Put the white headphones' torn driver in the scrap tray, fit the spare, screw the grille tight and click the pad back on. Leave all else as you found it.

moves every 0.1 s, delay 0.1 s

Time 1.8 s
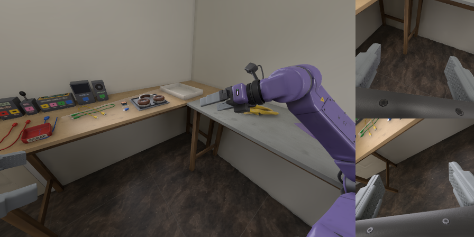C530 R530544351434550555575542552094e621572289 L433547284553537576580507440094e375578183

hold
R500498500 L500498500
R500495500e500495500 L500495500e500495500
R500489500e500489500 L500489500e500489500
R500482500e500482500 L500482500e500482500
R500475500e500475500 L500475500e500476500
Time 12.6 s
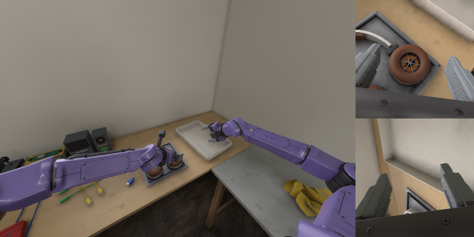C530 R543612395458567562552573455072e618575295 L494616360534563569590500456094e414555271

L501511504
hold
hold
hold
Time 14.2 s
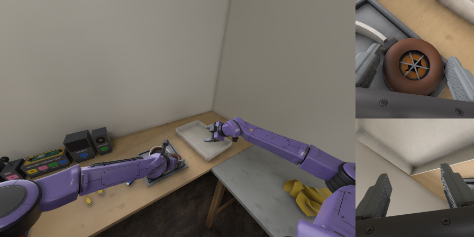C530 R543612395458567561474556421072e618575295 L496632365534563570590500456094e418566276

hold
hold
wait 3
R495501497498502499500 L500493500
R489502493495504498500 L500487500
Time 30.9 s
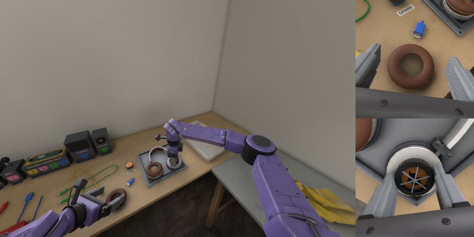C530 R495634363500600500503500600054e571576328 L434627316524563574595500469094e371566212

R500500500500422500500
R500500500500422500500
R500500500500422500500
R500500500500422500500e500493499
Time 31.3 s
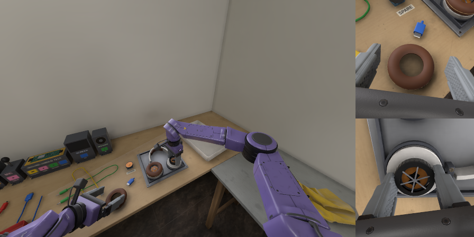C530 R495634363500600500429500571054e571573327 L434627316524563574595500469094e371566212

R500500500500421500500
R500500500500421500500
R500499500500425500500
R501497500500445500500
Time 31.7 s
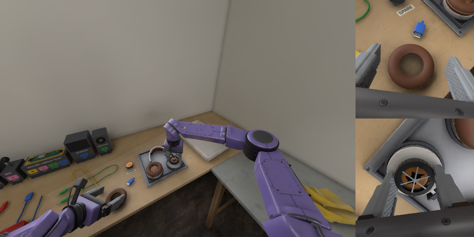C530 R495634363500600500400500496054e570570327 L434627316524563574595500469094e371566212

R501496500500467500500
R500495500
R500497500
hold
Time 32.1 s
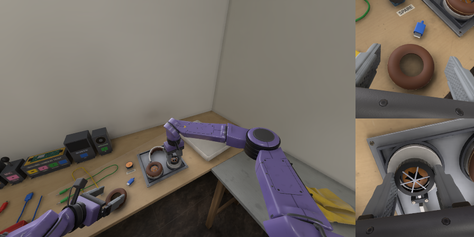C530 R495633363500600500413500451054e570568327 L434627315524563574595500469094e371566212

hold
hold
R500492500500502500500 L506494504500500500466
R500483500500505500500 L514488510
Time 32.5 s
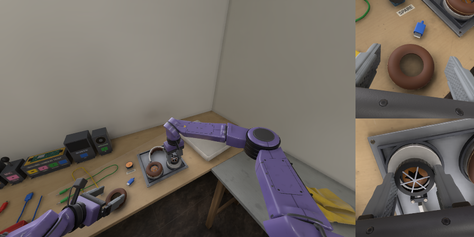C530 R495632363500600500414500450054e570568327 L434627316524563574595500469089e371566212

R501470501500510500500 L527478520
R504461502500513501500 L538472529
R514461508504513504500 L549473538500501500500
R524467516509511507500e533495490 L557478543500502500500
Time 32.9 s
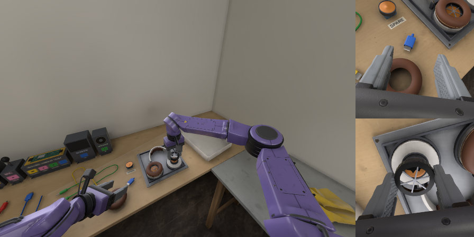C530 R496624364500600500409500458054e571565326 L441621322524563574595500469060e374561220

R536478524515507510500 L563485546500504500500
R544487529519504513500 L566491547500506500500
R549492532521501514500 L567495548500507500500
R551494534522500514500 L566498548500507500500
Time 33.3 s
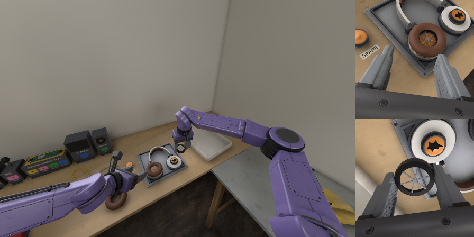C530 R506617371489598515406495465054e583565322 L459617336527563573594500465060e383554242

R552494534522500514500 L566500548501506500500
R553494534522500514500 L565502547501506499500
R553494534522500515500 L562506546501505499500
R553493533522500515500 L558510543
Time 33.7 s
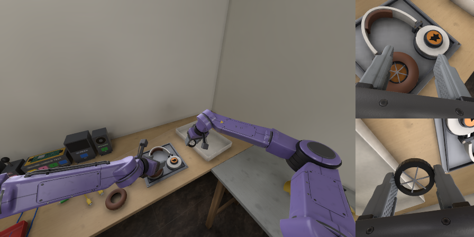C530 R521616381475589537408489463054e601570313 L479617350531563571591500459060e398553260

R551493532522500514500 L546514535500503500500
R548493530520500513500 L534514526
R539494524517500510500 L519510516501501500500
R530495518513501508500
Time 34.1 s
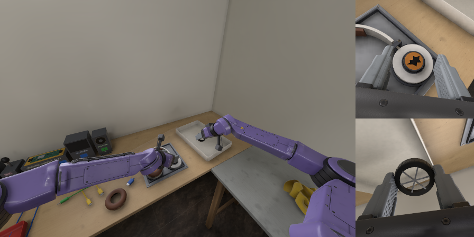C530 R536614391462575555410484460054e613576301 L493621361534564569590500456060e412558271

R518496511 L502502503
hold
hold
hold
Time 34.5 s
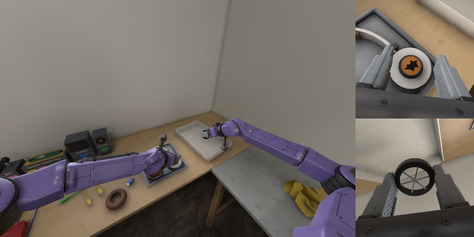C530 R542613395459567561410482459054e617578296 L495622362534563570590500456060e415559273

hold
hold
L501507504
L503515507
L504521509
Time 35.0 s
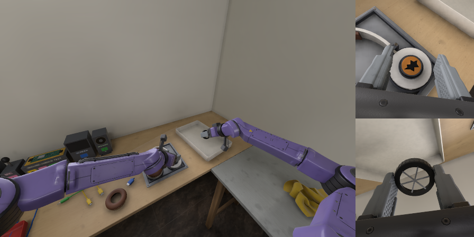C530 R543613395459567562410482459054e618578296 L495622363534563570590500457060e415560273

L504523509
L502521506
L502518503
L501512501
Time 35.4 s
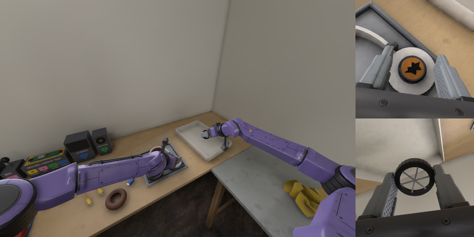C530 R543613395459567562410482459054e617578295 L496629365534563570590500456060e418564275

L500507500
hold
hold
hold
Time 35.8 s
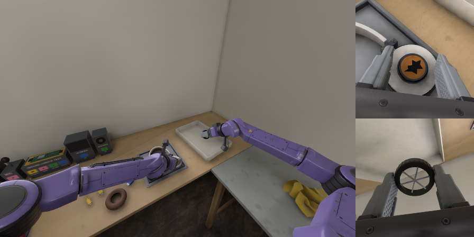C530 R543613395459567562410482459054e617578295 L496632365534563570590500456060e418566276

L500500500500500500476
hold
hold
hold
L500500500500500500497
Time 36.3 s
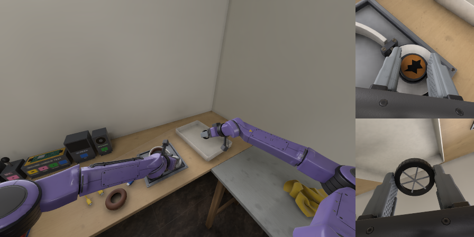C530 R543613395459567562410482459054e617578296 L496632366534563570590500456039e418567276

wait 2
L500492500
L499484499e501485497
L497469498e498476493
L492459495500499500500
L476460486499495500500
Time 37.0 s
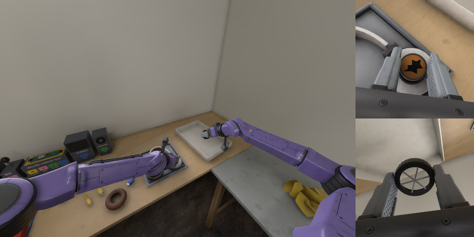C530 R543613395459567561410482459054e617578295 L496626365534563570590500456039e418563275

L458468477499490500500
L442481468498487500500
L433491463499485500500
L429498460498484500500
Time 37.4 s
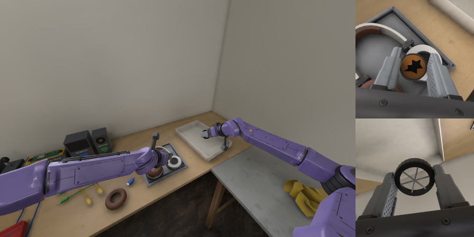C530 R543612395459567561410482459054e617578295 L484617359527564572594500465039e410554269

L428501459498484500500
L428501459498484500500
L428501459498484500500
L428502459498484500500
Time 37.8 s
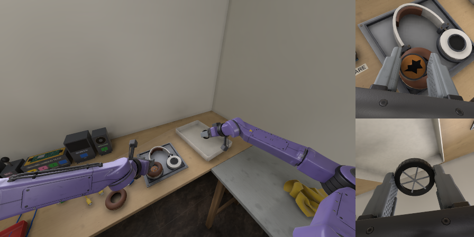C530 R543612395459567561410482459054e617578295 L462616346515565575598499481039e396551256

L428502459498484500500
L428502459498483500500
L428501459498483500500
L428502458498483500500
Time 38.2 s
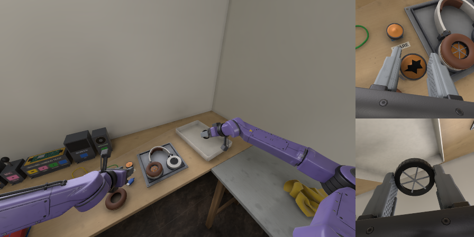C530 R543612395459567561410482459054e618578295 L441617334503566575600499497039e384551240

L428501459498484500500
L428502458498484501500
L428502458498484501500
L428502458498483501500
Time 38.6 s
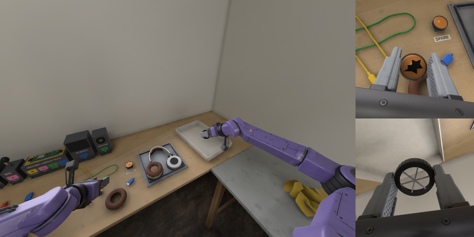C530 R543612395459567561410482459054e618578296 L419617321490567574599499514039e375555220

L428502458499483500500
L428501458499483500500
L429502457498484500500
L429502458498484500500
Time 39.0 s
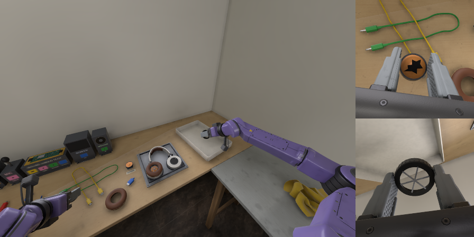C530 R543612395459567561410482459054e618578296 L397617309478567570595499531039e372567198

L429503458498484500500
L429506457498484500500
L429509457498485500500
L432515458
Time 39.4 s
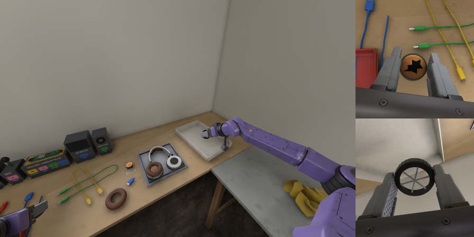C530 R543612395459567561410482459054e618578296 L377617296468569565589499545039e376591181

L437519461
L448520468
L461517476499498501500
L476511485
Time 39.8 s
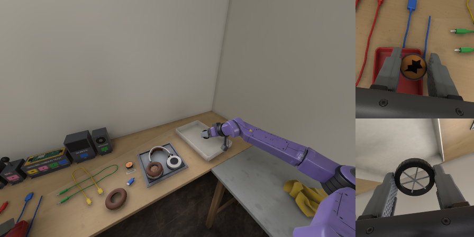C530 R543612395459567562410482459054e618578296 L358622285463569562586499551039e386604171

hold
hold
hold
hold
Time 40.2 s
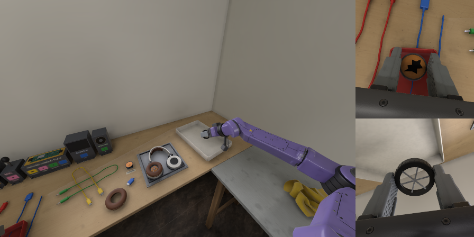C530 R543612395459567562410482459054e618578296 L354624282462569562586500552039e389607168

hold
L504508499
L508515498
L509525498
L508529498
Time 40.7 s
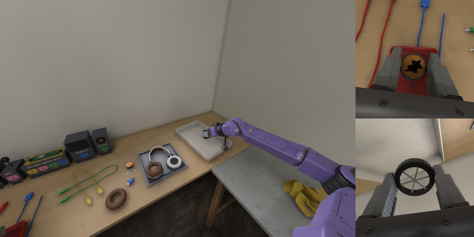C530 R543612395459567562410482459054e618578296 L355626282462569561585501552039e389607168

L505528499
L503523499
L502515499
L501508500500500500507
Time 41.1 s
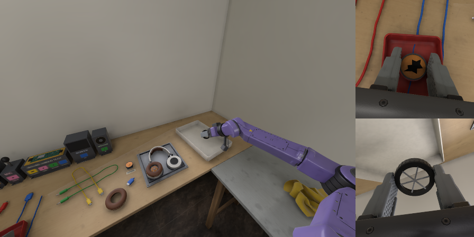C530 R543612395459567562410482459054e618578296 L357634282462569561585501552039e392609166

hold
hold
hold
hold
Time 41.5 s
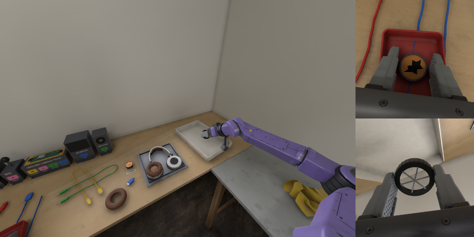C530 R543612395459567562410482459054e618578296 L357636282462569561585501552046e392610166

hold
L500491500
L500481500
L500466500
L503455503500501500514
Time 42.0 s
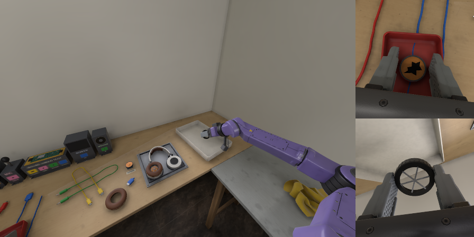C530 R543612395459567562410482459054e618578296 L357633282462569561585501552046e392609166

L516456516501504500500
L530465531501508500500
L544479544501511500500
L551489552502513500500
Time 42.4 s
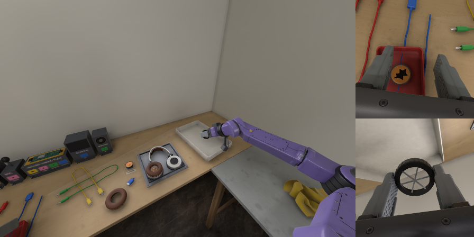C530 R543612395459567562410482459054e618578296 L362621287465569563588500548060e387605170

L555496555502514500500
L556499555502515500500
L555500554502515500500
L555501554502515500500
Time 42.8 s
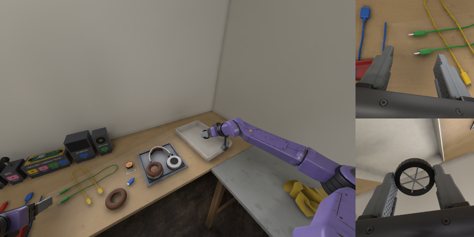C530 R543612395459567562410482459054e618578296 L378619304474568569594500535060e376590182

L555501554502515500500
L557502555502515500500
L558502555503515499500
L560502556503515499500
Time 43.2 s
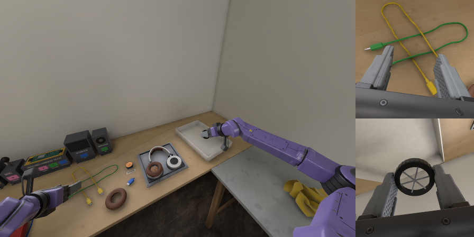C530 R543612395459567562410482459054e617578296 L393619320484566573598501521060e372563201

L560501556503516499500
L560501555502516499500
L560502555502516499500
L559503554502516500500
